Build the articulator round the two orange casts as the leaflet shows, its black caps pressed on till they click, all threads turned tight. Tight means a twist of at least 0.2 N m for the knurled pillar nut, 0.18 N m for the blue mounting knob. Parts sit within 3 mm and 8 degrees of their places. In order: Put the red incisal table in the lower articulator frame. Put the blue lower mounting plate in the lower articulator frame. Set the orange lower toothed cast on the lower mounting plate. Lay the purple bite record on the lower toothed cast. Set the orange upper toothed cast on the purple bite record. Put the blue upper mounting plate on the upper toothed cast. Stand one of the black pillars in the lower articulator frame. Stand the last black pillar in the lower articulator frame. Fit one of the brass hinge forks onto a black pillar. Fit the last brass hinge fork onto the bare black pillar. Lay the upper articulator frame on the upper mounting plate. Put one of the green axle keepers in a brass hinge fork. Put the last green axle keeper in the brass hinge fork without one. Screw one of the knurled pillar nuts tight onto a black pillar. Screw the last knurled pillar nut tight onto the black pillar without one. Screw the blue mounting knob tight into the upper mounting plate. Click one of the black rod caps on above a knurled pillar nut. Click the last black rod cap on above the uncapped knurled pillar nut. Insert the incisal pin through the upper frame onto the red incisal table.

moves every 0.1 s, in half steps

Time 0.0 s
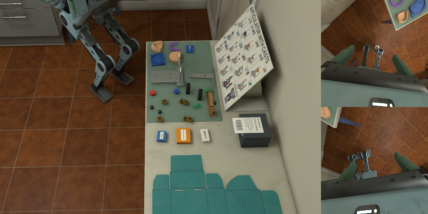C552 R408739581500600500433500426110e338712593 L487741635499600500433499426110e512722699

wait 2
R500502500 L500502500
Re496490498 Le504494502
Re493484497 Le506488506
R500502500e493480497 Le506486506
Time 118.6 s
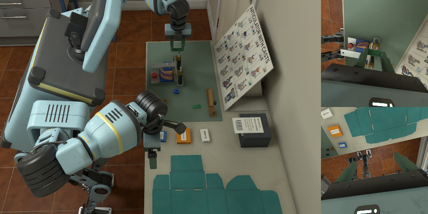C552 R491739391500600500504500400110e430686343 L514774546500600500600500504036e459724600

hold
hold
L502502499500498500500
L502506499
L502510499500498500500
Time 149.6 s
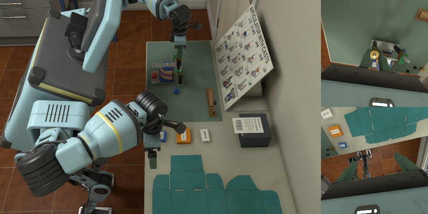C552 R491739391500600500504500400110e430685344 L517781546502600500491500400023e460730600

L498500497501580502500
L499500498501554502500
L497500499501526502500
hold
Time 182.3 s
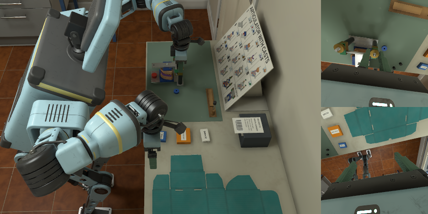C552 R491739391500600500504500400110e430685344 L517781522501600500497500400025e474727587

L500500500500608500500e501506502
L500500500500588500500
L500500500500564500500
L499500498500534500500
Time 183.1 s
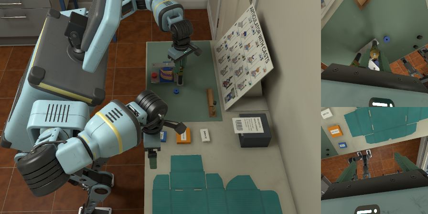C552 R491739391500600500504500400110e430685344 L517781522501600499425500434025e474728587

L499500498500498500510
L499500498500498500508
hold
hold
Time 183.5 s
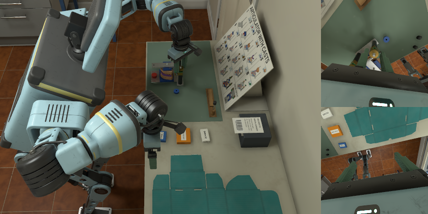C552 R491739391500600500504500400110e430685344 L517781522501600499425500433033e474728587

L501500502500496500500
L501500502500478500500
L500500500500452500500
L500500500500422500500e502490499
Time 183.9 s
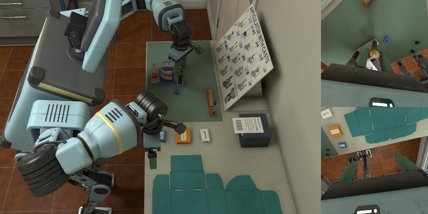C552 R491739391500600500504500400110e430685344 L517781522501600499439500421033e474728587

L500500500500400500500
L502500499500390500500
Re498500501 L500502500500388500500e501492497
L500500500499388498500
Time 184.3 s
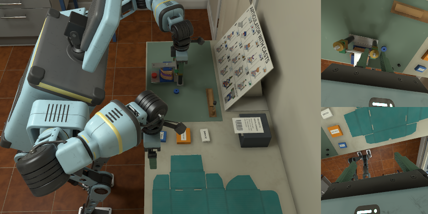C552 R491739391500600500504500400110e430685344 L517781522500600500514500401033e474726586

L500498500499390498500
L500500500500390500500e501492497
L500500500500388500500
L500500500500388500500
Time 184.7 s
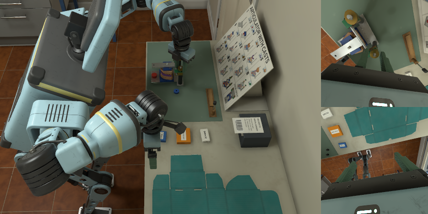C552 R491739391500600500504500400110e430685344 L517781522500600501577500436033e474725586

L500500500499388498500e499490498
L500500500499388498500
L500498500500388500500
L500500500500388500500e499490498
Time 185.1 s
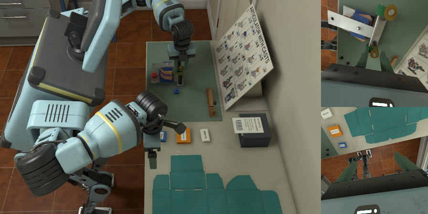C552 R491739391500600500504500400110e430685344 L517781522499600501597500525033e474723586

L500500500500388500500
L500500500500390500500
L500500500501390497500e497488499
L500500500501388497500
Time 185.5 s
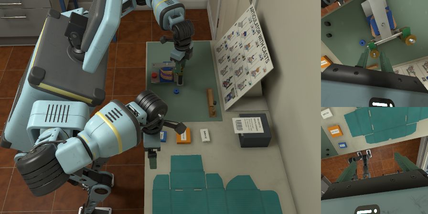C552 R491739391500600500504500400110e430685344 L517781522499600500545500589033e474721585

L499500498500388500500
L499500498500388500500e499492498
L500500500500388500500
L500500500499388498500e496488500
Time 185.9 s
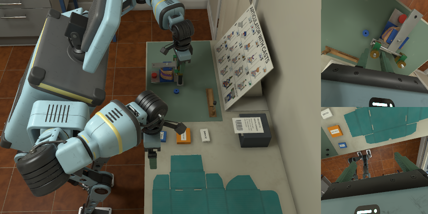C552 R491739391500600500504500400110e430685344 L517781522499600500463500593033e473720585

L500500500499388498500
L500500500500390500500
L500500500500394500500e498484497
L500500500500412500500
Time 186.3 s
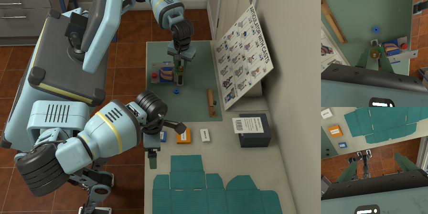C552 R491739391500600500504500400110e430685344 L517781522500600499410500544033e473717585

L500500500500436500467
L500502500500466500500
L502500499500490500500
hold
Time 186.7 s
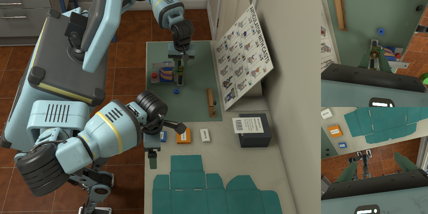C552 R491739391500600500504500400110e430685344 L517781522500600499400500506025e473716585

L500500500500504500500
L500500500500522500500
L500500500500548500500
L500500500500576500500
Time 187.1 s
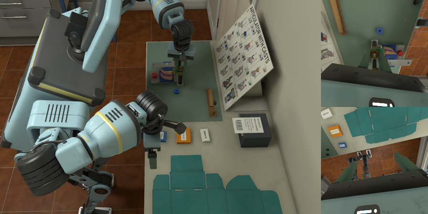C552 R491739391500600500504500400110e430685344 L517781522500600499403500524025e473717585

L500500500500598500500e502504499
L500500500501606502500
L500500500501608502500
L500500500500610500500
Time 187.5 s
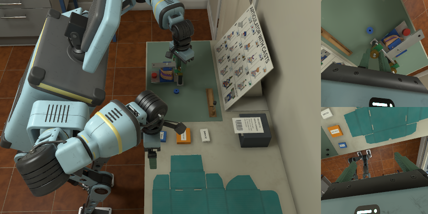C552 R491739391500600500504500400110e430685344 L517781522499600500447500585025e473719585

L502500499500610500500
L502500499500610500500e503506498
L502500499500608500500
L502500499500608500500
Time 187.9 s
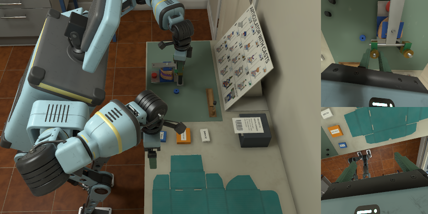C552 R491739391501600500504500400110e430685344 L517781522499600500526500596025e474721585

L502500499500610500500e502504499
L501500497500610500500
L501500497501610502500
L501500497501610502500
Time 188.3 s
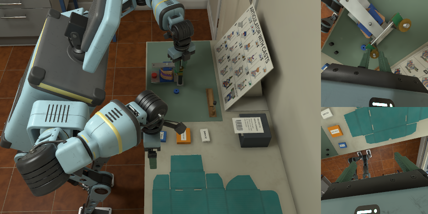C552 R491739391500600500504500400110e430685344 L517781522499600501589500546025e474723585

L501500497498610501500e499506503
L501500497498610501500
L501500497498610501500
L501500497499608503500
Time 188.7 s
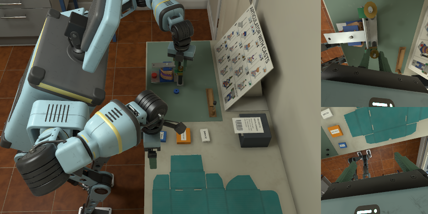C552 R491739391500600500504500400110e430685344 L518781522500600501597500475025e474725586

L501500497501610502500e502504499
L499500498500610500500
L499500498498610501500
L499500498499610503500e500502500
